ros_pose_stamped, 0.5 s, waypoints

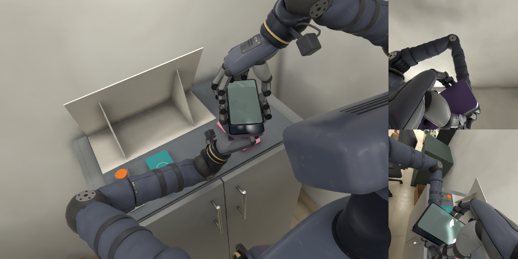R 383 4 326, 0 0 -100, 37 93 0, 66, tips 15 6 124, 24 87 125, 6 87 126, -10 41 63, -21 39 57. L 413 -8 285, 9 -3 100, 37 93 0, 65, tips 15 -7 124, 24 -87 126, 6 -87 125, -10 -43 56, -22 -42 51. Base. Camera -39 222 739, 67 -16 -72, -35 -93 -12
right_pose: {position: {x: 0.3829, y: 0.0041, z: 0.3259}, orientation: {x: 0.191, y: 0.982, z: 0.002, w: 0.000}}
right_gripper: {position: 0.0656}
right_thumb: {thumb_x: 0.0154, thumb_y: 0.0063, thumb_z: 0.1243}
right_index: {index_x: 0.0240, index_y: 0.0869, index_z: 0.1253}
right_middle: {middle_x: 0.0059, middle_y: 0.0869, middle_z: 0.1255}
right_ring: {ring_x: -0.0096, ring_y: 0.0406, ring_z: 0.0631}
right_little: {little_x: -0.0213, little_y: 0.0392, little_z: 0.0573}
left_pose: {position: {x: 0.4130, y: -0.0084, z: 0.2849}, orientation: {x: 0.008, y: 0.046, z: -0.186, w: 0.981}}
left_gripper: {position: 0.0651}
left_thumb: {thumb_x: 0.0148, thumb_y: -0.0071, thumb_z: 0.1243}
left_index: {index_x: 0.0241, index_y: -0.0871, index_z: 0.1257}
left_middle: {middle_x: 0.0058, middle_y: -0.0871, middle_z: 0.1251}
left_ring: {ring_x: -0.0100, ring_y: -0.0431, ring_z: 0.0560}
left_little: {little_x: -0.0221, little_y: -0.0423, little_z: 0.0508}
base: {forward: 0.0000, left: 0.0000, turn_left: 0.000}

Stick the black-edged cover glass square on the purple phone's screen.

right_pose: {position: {x: 0.3847, y: 0.0034, z: 0.3139}, orientation: {x: 0.187, y: 0.982, z: -0.007, w: 0.003}}
right_gripper: {position: 0.0508}
right_thumb: {thumb_x: 0.0154, thumb_y: 0.0092, thumb_z: 0.1243}
right_index: {index_x: 0.0239, index_y: 0.0854, index_z: 0.1254}
right_middle: {middle_x: 0.0059, middle_y: 0.0855, middle_z: 0.1255}
right_ring: {ring_x: -0.0097, ring_y: 0.0410, ring_z: 0.0636}
right_little: {little_x: -0.0207, little_y: 0.0391, little_z: 0.0576}
left_pose: {position: {x: 0.4123, y: -0.0077, z: 0.2859}, orientation: {x: 0.011, y: 0.053, z: -0.186, w: 0.981}}
left_gripper: {position: 0.0506}
left_thumb: {thumb_x: 0.0174, thumb_y: -0.0402, thumb_z: 0.1192}
left_index: {index_x: 0.0228, index_y: -0.0706, index_z: 0.1246}
left_middle: {middle_x: 0.0060, middle_y: -0.0705, middle_z: 0.1223}
left_ring: {ring_x: -0.0102, ring_y: -0.0429, ring_z: 0.0559}
left_little: {little_x: -0.0217, little_y: -0.0423, little_z: 0.0507}
base: {forward: 0.0003, left: 0.0000, turn_left: -0.001}
